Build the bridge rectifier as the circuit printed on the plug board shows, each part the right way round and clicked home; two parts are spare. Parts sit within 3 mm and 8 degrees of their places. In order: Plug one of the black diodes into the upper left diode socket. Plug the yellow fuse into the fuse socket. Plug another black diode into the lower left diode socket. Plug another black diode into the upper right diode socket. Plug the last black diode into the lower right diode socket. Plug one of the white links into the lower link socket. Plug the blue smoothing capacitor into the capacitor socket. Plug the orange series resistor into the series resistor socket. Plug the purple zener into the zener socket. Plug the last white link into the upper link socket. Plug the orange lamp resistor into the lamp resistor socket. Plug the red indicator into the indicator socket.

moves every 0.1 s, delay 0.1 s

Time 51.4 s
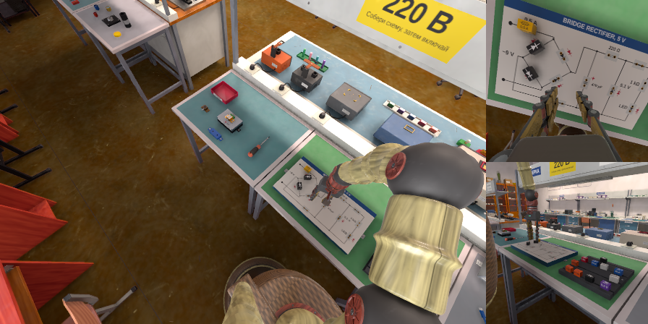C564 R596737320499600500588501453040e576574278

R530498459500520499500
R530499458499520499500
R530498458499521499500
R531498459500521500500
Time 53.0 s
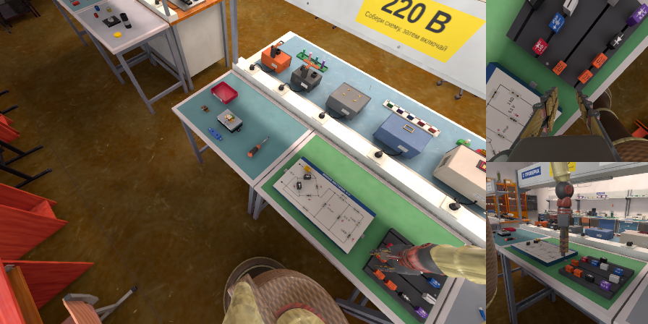C563 R648737254500600501489501401040e613570238

R531499459499520500500
R532498459499521499500
R531499460499520499500
R530502461499520500500
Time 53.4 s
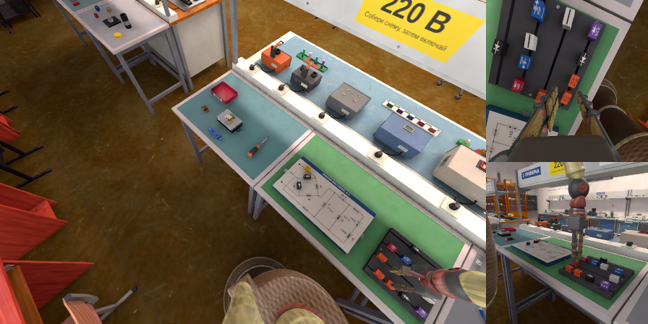C563 R661737238500600501461501408040e619572226

R526506465499520500500
R523509471499520499500
R515511481499517499500
R508510489499513499500
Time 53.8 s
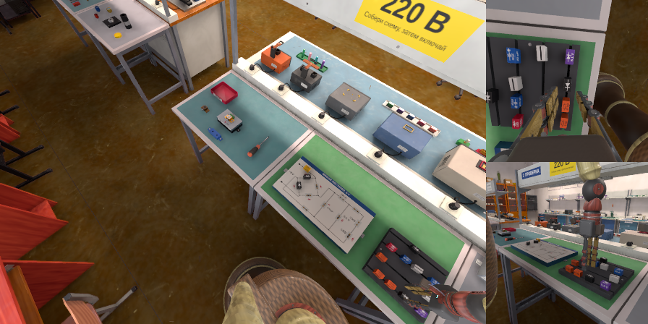C563 R672740224499600501436500423040e626576217

R502506496499507499500
R499503499500503499500
hold
hold
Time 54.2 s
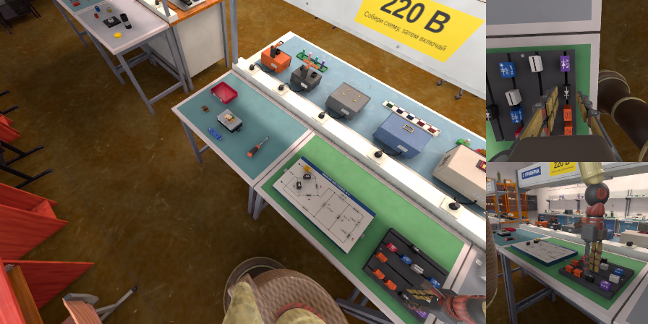C563 R673743222500600500429500430040e628580215

hold
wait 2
R498499502
hold
hold
